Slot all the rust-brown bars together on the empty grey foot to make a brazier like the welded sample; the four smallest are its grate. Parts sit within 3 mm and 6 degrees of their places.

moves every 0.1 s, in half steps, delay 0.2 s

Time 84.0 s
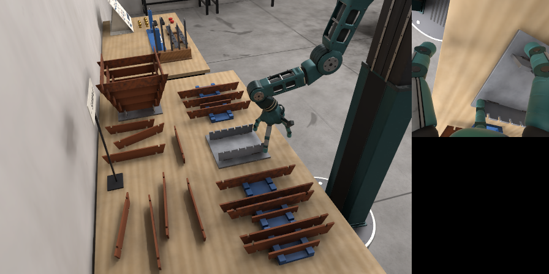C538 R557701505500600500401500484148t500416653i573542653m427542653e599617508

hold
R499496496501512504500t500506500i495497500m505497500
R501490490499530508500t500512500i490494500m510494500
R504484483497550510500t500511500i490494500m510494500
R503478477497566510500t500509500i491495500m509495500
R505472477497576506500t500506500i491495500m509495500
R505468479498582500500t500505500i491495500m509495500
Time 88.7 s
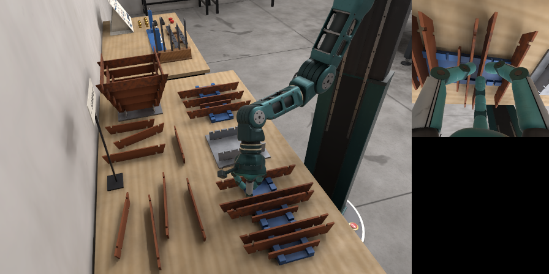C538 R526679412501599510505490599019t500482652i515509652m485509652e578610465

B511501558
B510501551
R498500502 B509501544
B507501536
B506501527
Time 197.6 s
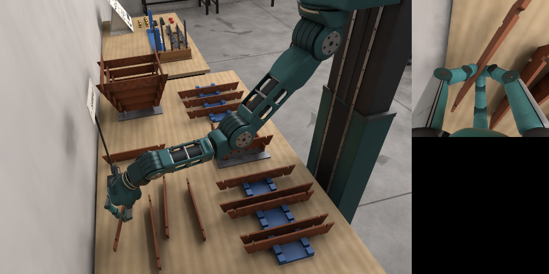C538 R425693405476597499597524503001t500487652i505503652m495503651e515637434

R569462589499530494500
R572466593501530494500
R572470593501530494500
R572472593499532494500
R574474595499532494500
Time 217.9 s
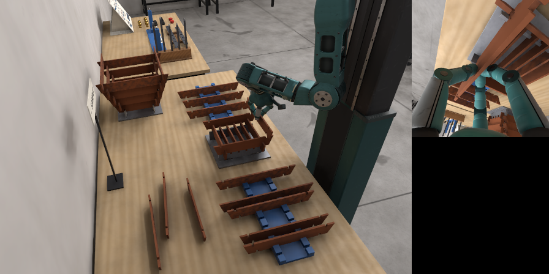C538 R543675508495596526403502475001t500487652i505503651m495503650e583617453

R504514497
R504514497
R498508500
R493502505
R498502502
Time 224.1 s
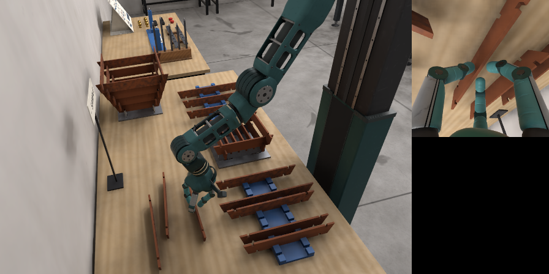C538 R480700417477597493407476474024t500480652i518510652m483510652e527603439

R500506500t500505500m504498500
R500502500t500505500i496498500m505497500
Rt500505500i496498500m505497500
Rt500500499i496498500m505497500
Rt500499500i495497500m505497500
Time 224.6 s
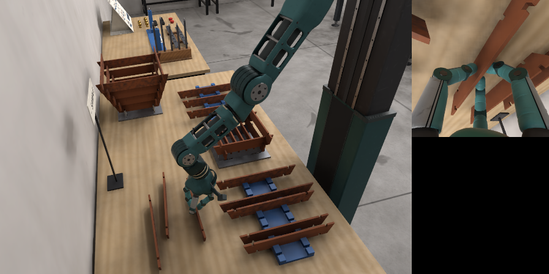C538 R480702417477597493407476474014t500486653i514508652m487508653e524601438

Rm506497499
Ri495497500m506497499
Ri495497499m506497499
Rt500501499i494497499
Rt500511495i488493492m513493492
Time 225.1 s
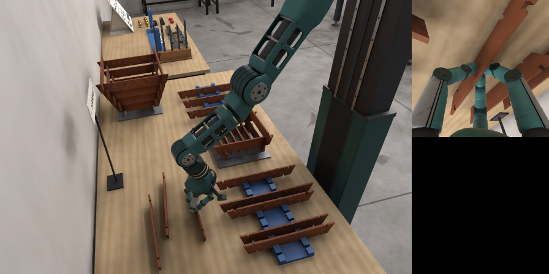C538 R480701417477597493407476474007t500484653i509505653m492505653e524601438

Rt500521489i477487482m524486481
R500498500t500528483i470482472m531482471
R498484498
R498466500500504500500t500527483
R502446514500516500500
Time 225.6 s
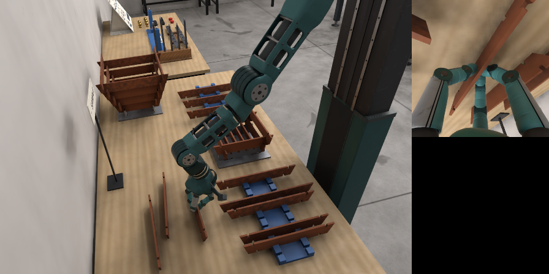C538 R480701417477597493406476474001t500486652i505503651m495503652e525601438

R508430529500530498500
R514438542499546496500
R513456553499560496500
R512470555498566498500
R510476555496568501500
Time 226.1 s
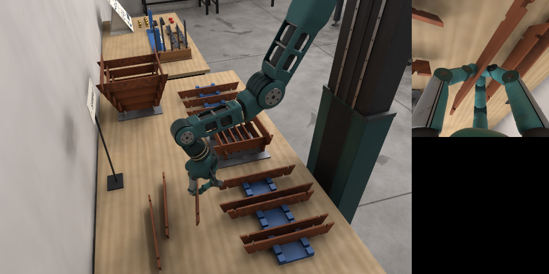C538 R482687424478598500402478501000t500487652i505503651m495503652e536610446

R512478557496568499500
R514476557495566497500
R514476559495566495500
R515478561497566492500
R515478561497566492500
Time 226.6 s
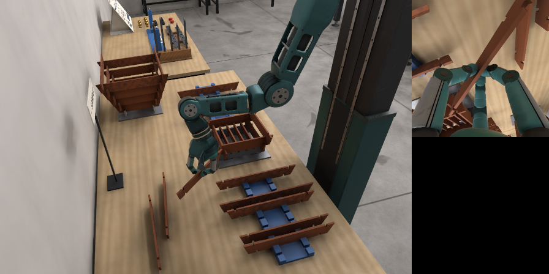C538 R485681440484598509422482560000t500487652i505503651m495503652e545614455

R515478561495566493500
R514476559495566495500
R514476559495566497500
R515478561494566499500
R515478561494568501500
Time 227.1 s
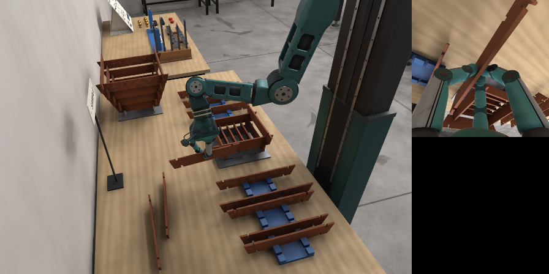C538 R490675457497599510473489596000t500487652i505503651m495503652e552616461

R514478559496568501500
R514478559496566501500
R515478561496566503500
R517476560496566503500
R516478558496566503500
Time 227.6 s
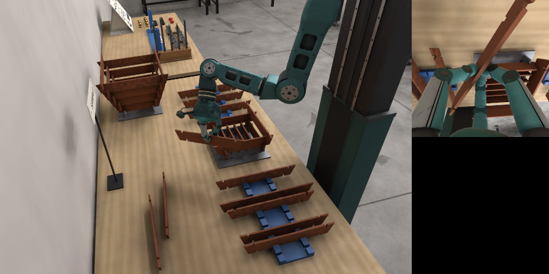C538 R494670473502600505536495593000t500487652i505503651m495503652e560618464

R514482559497566505500
R516488558497566505500
R516494556499564504500
R513506551501556504500
R512520541501546504500
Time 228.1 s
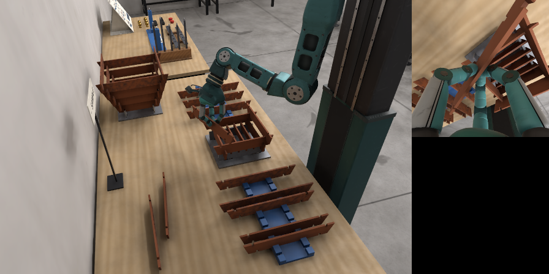C538 R498666489500600499584500553000t500487652i505503651m495503652e566618464

R508532525500530502500
R504536512500514502500
R501522504
hold
hold
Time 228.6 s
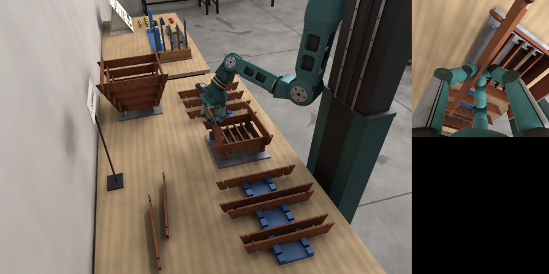C538 R500673497497600499597503525000t500487652i505503651m495503652e570619462

hold
R500504500501498496500
R500510498503498492500
R500510498501500492500
R500506500501500496500
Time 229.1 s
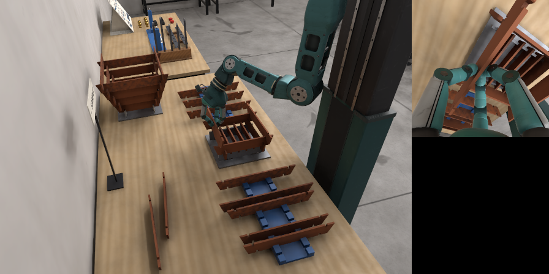C538 R500674497500600500597500526000t500487652i505503651m495503652e570619462

R500506500
R502508500
R502512502
R502514502
R499510496
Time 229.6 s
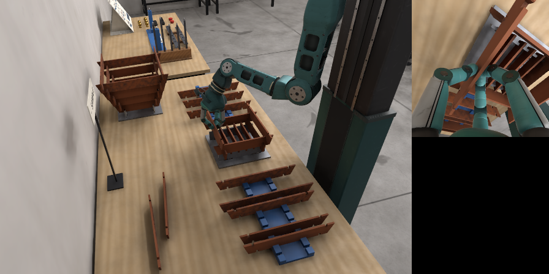C538 R500678497503600501596497526000t500487652i505503651m495503652e568619463

R497504492
R501500496
R506500501
R502502502
R496504501
